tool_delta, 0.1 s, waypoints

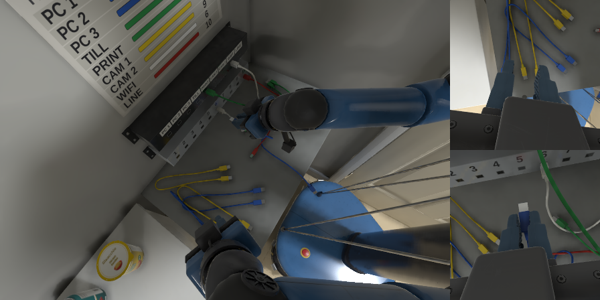R -20 484 317, -57 72 41, 58 -1 82, 13. L -73 407 28, -29 87 39, 80 0 60, 28. Base. Camera 1464, -11 90 43, 99 13 0

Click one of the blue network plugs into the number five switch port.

R501500556501500500487 L501500500500500500500 B500500500
